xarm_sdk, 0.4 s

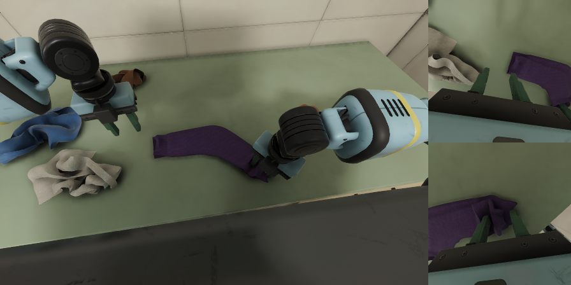R 370 -175 818, 12 7 -99, -75 -65 -14, 44. L 490 179 912, 0 -1 -100, 11 -99 1, 45. Base. Head -8 58. Camera 188 -10 1281, 52 -7 -85, -14 -99 0
right.set_servo_cartesian([369.9, -175.5, 818.1, -172.2, -1.1, -49.5])
right.set_gripper_position(342)
left.set_servo_cartesian([490.2, 178.7, 912.4, 179.4, 0.0, 6.5])
left.set_gripper_position(346)
base.move(0.0, 0.0, 0.0)
head.move(-8.0, 58.1)

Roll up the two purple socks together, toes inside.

right.set_servo_cartesian([370.1, -175.5, 814.1, -171.9, -0.7, -49.4])
right.set_gripper_position(294)
left.set_servo_cartesian([490.0, 178.5, 912.5, 179.5, 0.0, 6.5])
base.move(0.1, -0.1, 0.0)
head.move(-7.9, 58.0)
